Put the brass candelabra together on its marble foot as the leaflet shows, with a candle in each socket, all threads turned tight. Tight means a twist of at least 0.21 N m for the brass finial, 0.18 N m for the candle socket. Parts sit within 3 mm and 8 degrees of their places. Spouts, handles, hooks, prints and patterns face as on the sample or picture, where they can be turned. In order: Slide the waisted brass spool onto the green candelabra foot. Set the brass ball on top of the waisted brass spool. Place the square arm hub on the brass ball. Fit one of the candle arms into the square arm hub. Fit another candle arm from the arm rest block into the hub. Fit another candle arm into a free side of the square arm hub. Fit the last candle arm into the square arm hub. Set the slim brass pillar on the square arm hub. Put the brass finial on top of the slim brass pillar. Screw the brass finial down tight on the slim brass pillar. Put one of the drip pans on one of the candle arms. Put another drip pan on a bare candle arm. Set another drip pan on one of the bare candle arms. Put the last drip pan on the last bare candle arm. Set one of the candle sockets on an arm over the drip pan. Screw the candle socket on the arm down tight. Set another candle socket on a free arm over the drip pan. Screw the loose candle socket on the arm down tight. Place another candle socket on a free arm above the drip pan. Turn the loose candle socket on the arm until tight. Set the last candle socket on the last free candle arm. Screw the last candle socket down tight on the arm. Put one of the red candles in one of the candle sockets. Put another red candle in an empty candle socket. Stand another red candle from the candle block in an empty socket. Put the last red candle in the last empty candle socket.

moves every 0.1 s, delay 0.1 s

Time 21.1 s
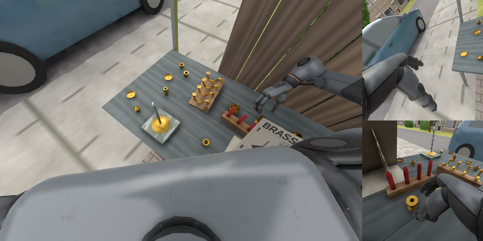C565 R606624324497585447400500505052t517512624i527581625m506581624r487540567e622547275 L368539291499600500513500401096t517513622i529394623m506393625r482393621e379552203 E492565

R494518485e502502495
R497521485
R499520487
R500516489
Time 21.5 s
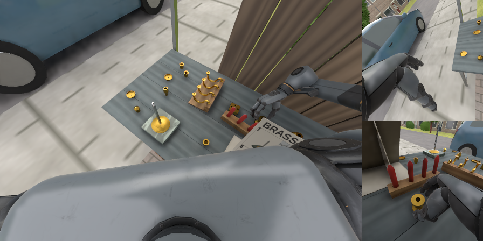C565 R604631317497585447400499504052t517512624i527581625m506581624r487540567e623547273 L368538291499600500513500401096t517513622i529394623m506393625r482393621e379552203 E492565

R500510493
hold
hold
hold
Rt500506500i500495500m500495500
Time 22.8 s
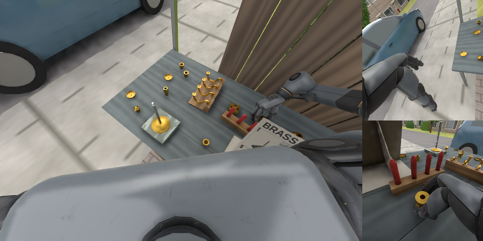C565 R603635315497585447400499504031t517522624i526570625m506570624r487540567e623548272 L368538291499600500513500401096t517513622i529394623m506393625r482393621e379552203 E492565

Rt500504500i499495500m500495500
Rt500504500i499495500m500501500
Rt500504500i499494500m500502500
Rt499500500i499494500
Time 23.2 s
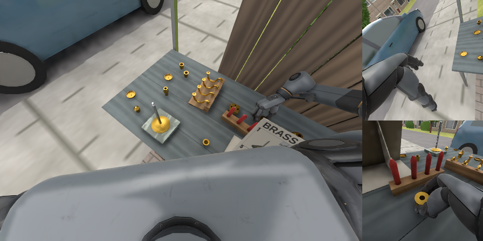C565 R604635315497585447400499504022t517526624i525563625m506567625r487540567e623548272 L368538291499600500513500401096t517513622i529394623m506393625r482393621e379552203 E492565

Rt500502499i500498499m500498499
Rt500508498i500496498m500495499r500500498
Rt501514497i500495498m500493498r500500497
Rt501514497
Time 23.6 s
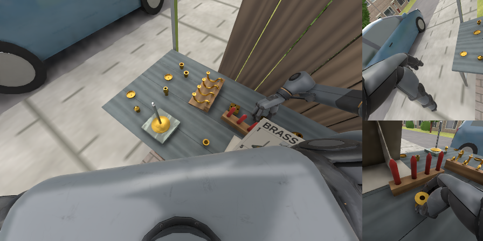C565 R604635315497585447400499504020t517527623i525562624m506566624r487540566e623548272 L368538291499600500513500401096t517513622i529394623m506393625r482393621e379552203 E492565

Ri500494498m500494498r500500497
Rr500500497
Rr500500497
Rr500500497
R499494501
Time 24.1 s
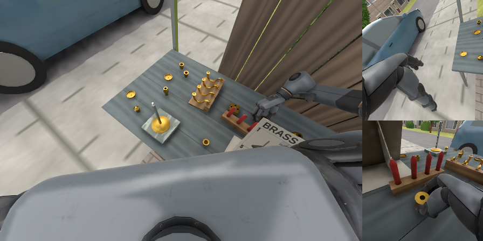C565 R604635315497585447400499504019t517528623i525561624m506566624r487540561e623548272 L368538291499600500513500401096t517513622i529394623m506393625r482393621e379552203 E492565

R497483502t502512497r500501497
R493470504500499500500
R486459507500497500500
R479454509500496500500r500501499
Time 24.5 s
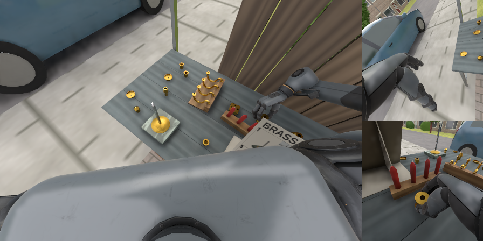C565 R602628316498585447400499503019t517528623i525561624m506565624r487541558e624544271 L368538291499600500513500401096t517513622i529394623m506393625r482393621e378552203 E492565

R473454509500495500500
R469457508500494500500
R466459507500493500500r500501499
R463461506499493501500
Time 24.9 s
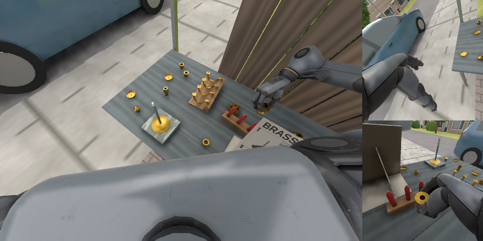C565 R592609320502585448400500495019t517528623i525561624m506565624r487542557e624536271 L368538291499600500513500401096t517513622i529394623m506393625r482393621e379552203 E492565

R460464505500493501500
R457467504500492500500
R455470503500491500500
R454472502499491500500
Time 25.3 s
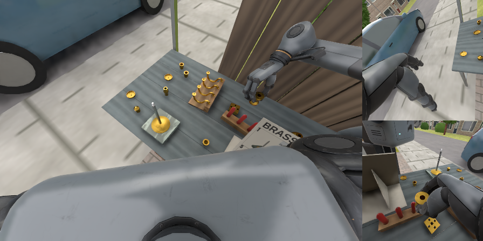C565 R575594322508585448401499484019t517528623i525561624m506565624r486543556e622535275 L368538291499600500513500401096t517513622i529394623m506393625r482393621e379552203 E492565

R452474501499491501500
R451477500500491501500
R450479499500491500500
R449481498500491500500
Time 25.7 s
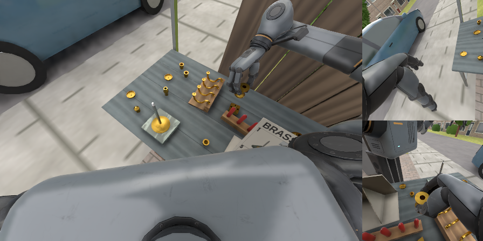C565 R555583322515585449405499470019t517528623i525561624m506565624r486543556e618540286 L368538291499600500513500401096t517513622i529394623m506393625r482393621e379552203 E492565

R449483498500490501500
R448485497500490501500
R448486496500490500500
R447487495500489500500
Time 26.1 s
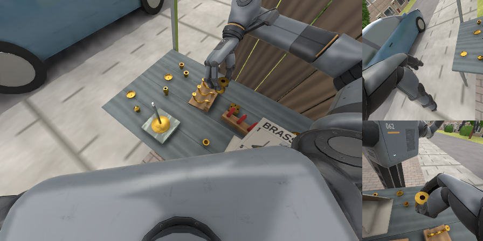C565 R533575322522585452410499456019t517528623i525561624m506565624r486543556e606545301 L368538291499600500513500401096t517513622i529394623m506393625r482393621e379552203 E492565

R447489494500489500500
R447491493500489501500
R447493493501489501500t501512497i500495499m500494498
R447495492501488500500
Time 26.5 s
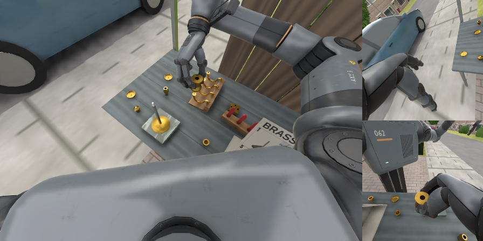C565 R510570320530585456419499442019t517528623i525561624m506565624r486543556e587547315 L368538291499600500513500401096t517513622i529394623m506393625r482393621e379552203 E492565

R447496491500488500500
R447498489500487501500
R449501486500485501500
R460505484500485501500
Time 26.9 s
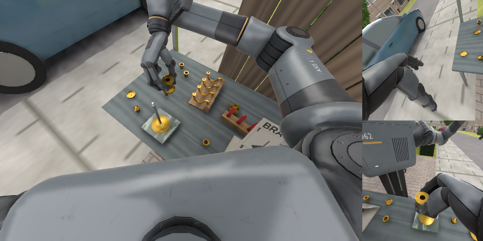C565 R488569316538584463431499428019t517528623i525562624m506564624r486543556e563546323 L368538291499600500513500401096t517513622i529394623m506393625r482393621e379552203 E492565

R476508484501487501500
R490508488501491501500
hold
hold
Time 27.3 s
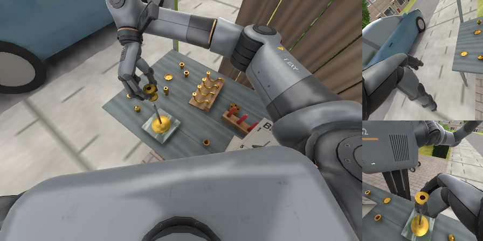C565 R476572310544585471446499416019t517528623i525562624m506564624r486543556e547545323 L368539291499600500513500401096t517513622i529394623m506393625r482393621e379552203 E492565

hold
hold
R499507499499500502500
R498515499499500503500
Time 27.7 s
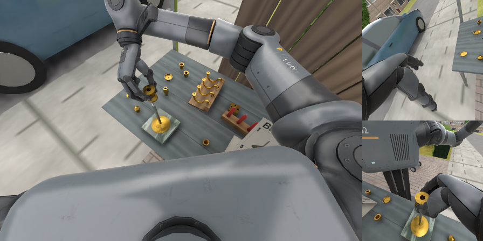C565 R476572310544585471446499416019t517528623i525562624m506564624r486543556e547546323 L368538291499600500513500401096t517513622i529394623m506393625r482393621e379552203 E492565

R499518499500500503500
R500516500500500502500
R500514500
R500512499
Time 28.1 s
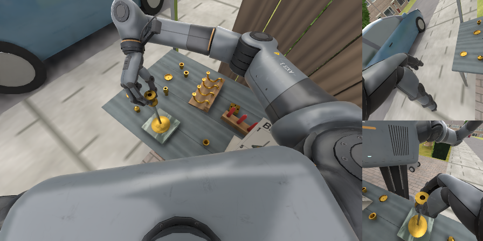C565 R475579310541586470447496416019t517528623i525562624m506564624r486543556e548549323 L368538291499600500513500401096t517513622i529394623m506393625r482393621e379552203 E492565

R500510499
R500507500
hold
R500501500
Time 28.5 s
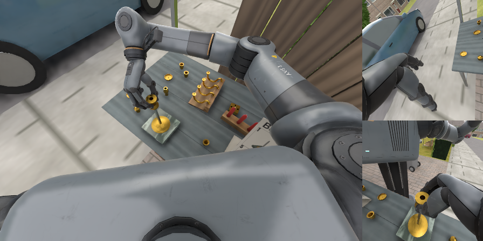C565 R475584309541586470447496416019t517528623i525562624m506564624r486543556e548551322 L368538291499600500513500401096t517513622i529394623m506393625r482393621e379552203 E492565

hold
hold
R500505500
R500512500
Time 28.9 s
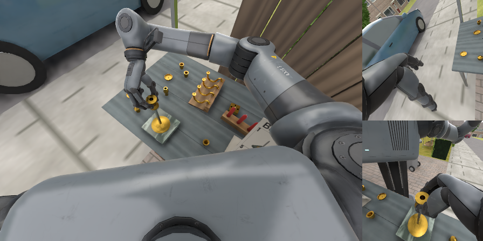C565 R475584309540586470447496416019t517528623i525562624m506564624r486543556e548551322 L368538291499600500513500401096t517513622i529394623m506393625r482393621e379552203 E492565

R501520500
R501525500
R500528500
R500529500
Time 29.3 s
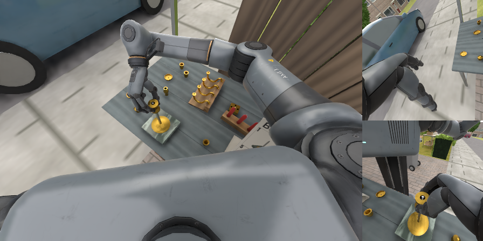C565 R475592309540586470447496416019t517528623i525562624m506564624r486543556e548555322 L368538291499600500513500401096t517513622i529394623m506393625r482393621e379552203 E492565

R500529500
R500529500
R500528500
R501528500
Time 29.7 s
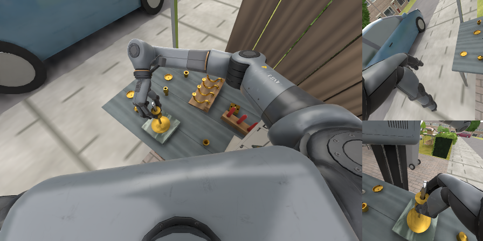C565 R475605310541586470446496416019t517528623i525562624m506564624r486543556e547560320 L368538291499600500513500401096t517513622i529394623m506393625r482393621e379552203 E492565

R500528500
R500528500
R501524500
R501519500
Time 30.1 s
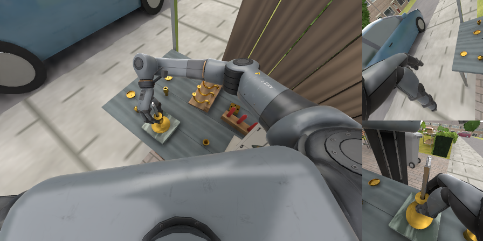C565 R475617310540586470446496416019t517528623i525562624m506564624r486543556e546564318 L368538291499600500513500401096t517513622i529394623m506393625r482393621e379552203 E492565

R500514500
R500510500
hold
hold
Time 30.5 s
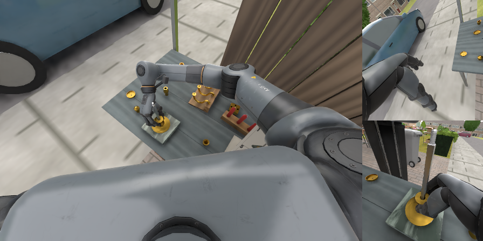C565 R475624310540586470446496416019t517528623i525562625m506564624r486543556e544567317 L368538291499600500513500401096t517513622i529394623m506393625r482393621e379552203 E492565

hold
R501500500t501506498i500497499m500497499
Rt501500500i500499500m500499500
Rt500499500i500501500m500501500
Rt500498500i500502500m500502500
Rt500498500i500502500m500503500
R500500500t500497500i500503500m500503500
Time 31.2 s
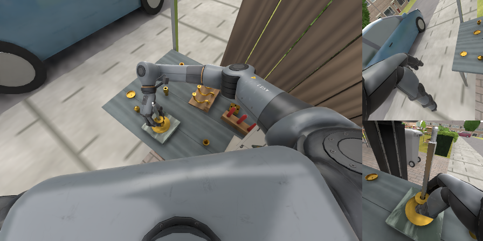C565 R475624310540587470446496416022t517526623i525564625m506565624r486543556e545567317 L368538291499600500513500401096t517513622i529394623m506393625r482393621e379552203 E492565

Rt500492500i501511500m500509501r500499504
Rt500487500i501515500m500514501r500499505
R500500500i501513500r500499505
Rr500499505
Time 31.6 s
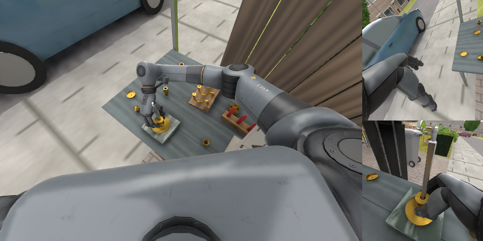C565 R475624310540587470446496416039t517519623i526574625m506574624r487542560e544567317 L368538291499600500513500401096t517513622i529394623m506393625r482393621e379552203 E492565

Rr500499505
Rm500501500r500499504
hold
Rr500500501
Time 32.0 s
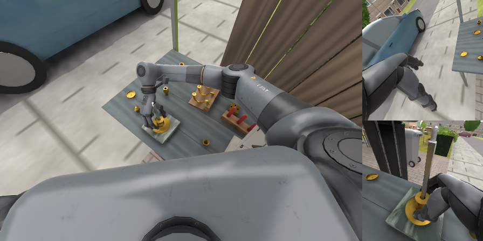C565 R475624310540587470446496416052t517512623i527581625m506581625r487540566e544567317 L368538291499600500513500401096t517513622i529394623m506393625r482393621e379552203 E492565

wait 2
R496491503
R491481506
R488474509
R487472509
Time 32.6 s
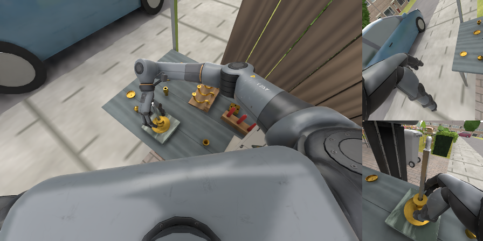C565 R473620311540587470446496416053t517512623i527581625m506581625r487540566e543565318 L368538291499600500513500401096t517513622i529394623m506393625r482393621e379552203 E492565

R488474508
R490479507
R495489504
hold
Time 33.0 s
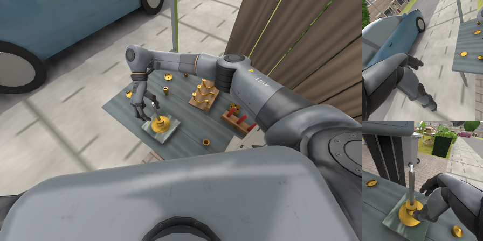C565 R468610315540587470446496416053t517512623i527581625m506581625r487540566e538560319 L368538291499600500513500401096t517513622i529394623m506393625r482393621e379552203 E492565

R501500500
hold
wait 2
R497494500
R494486501
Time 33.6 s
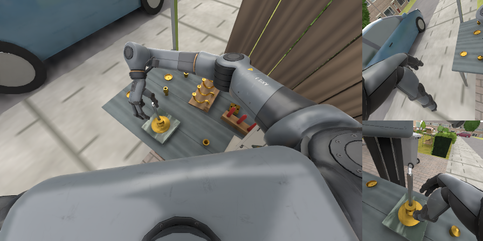C565 R468609315540586470446496416053t517512623i527581625m506581625r487540566e537560319 L368538291499600500513500401096t517513622i529394623m506393625r482393621e379552203 E492565

R490474501e491483502
R487465502e489478502
R484460502e485476501
R483458501e483472500
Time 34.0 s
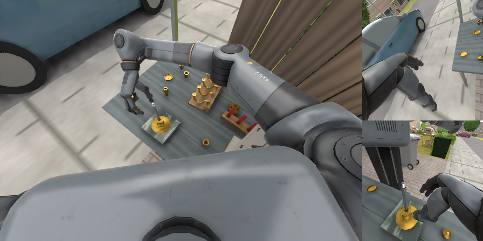C565 R463597316540587470446496416053t517512623i527581625m506581625r487540566e534554319 L368539291499600500513500401096t517513622i529394623m506393625r482393621e379552202 E492565

R483457502e482472498
R484458502e482473496
R485461501e482475494
R487466502
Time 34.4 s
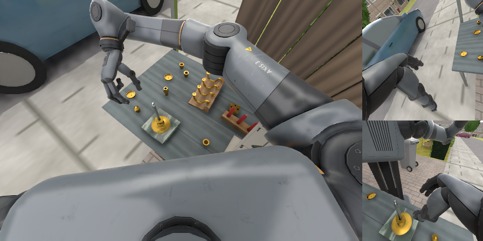C565 R456579316540587470447496416053t517512623i527581625m506581625r487540566e526542318 L368539291499600500513500401096t517513622i529394623m506393625r482393621e379553203 E492565

R491475501
R494484501
R497492500
hold
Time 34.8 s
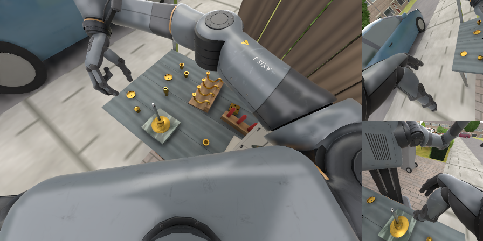C565 R452569317540586470447496416053t517512623i527581625m506581625r487540566e520536316 L368539291499600500513500401096t517513622i529394623m506393625r482393621e379553203 E492565

R501500500
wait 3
R500500500500500501500
R499500500500500502500
R497499500499501505500
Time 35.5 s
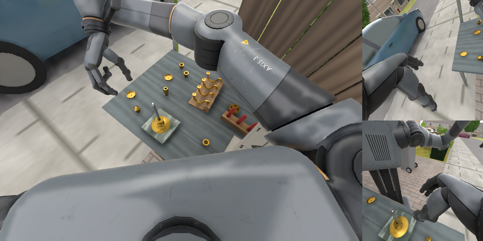C565 R452569317540587470447496416053t517512623i527581625m506581625r487540566e520536316 L368539291499600500513500401096t517513622i529394623m506393625r482393621e379553202 E492565

R494498500497503508500
R492496500496504512500e512501506
R489493500495505516500e515502507
R487490501494507519500e518503509
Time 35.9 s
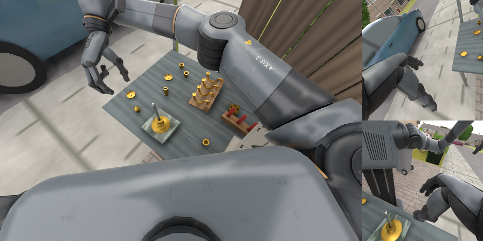C565 R449568317529590466445487418053t517512623i527581625m506581625r487540566e523537317 L368539291499600500513500401096t517513622i529394623m506393625r482393621e379553202 E492565

R485486502494509521500e521504509
R485480504493511523500e526505508
R485475507492513525500e528507508
R487469511492515527500e531508508
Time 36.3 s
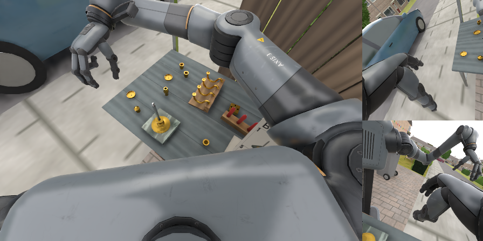C565 R442562317496590456442462427053t517512623i527581625m506581625r487540566e532538321 L368539291499600500513500401096t517513622i529394623m506393625r482393621e379553203 E492565

R490464516492518527500e534510507
R494459522491521526500e538512504
R499456528491524525500e540510503
R506456533490526523500e542510501
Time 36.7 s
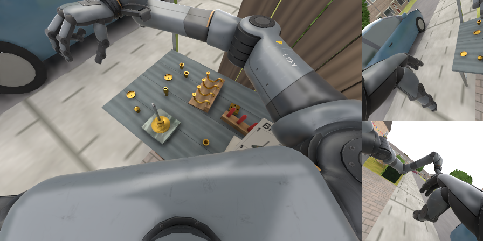C565 R436546324452574454446433449053t517512623i527581625m506581625r487540566e546542323 L368539291499600500513500401096t517513622i529394623m506393625r482393621e379553202 E492565

R513457538490528521500e544511498
R520461542489530518500e545511495
R527466544489531513500e545510492
R532473544489531509500e544508489
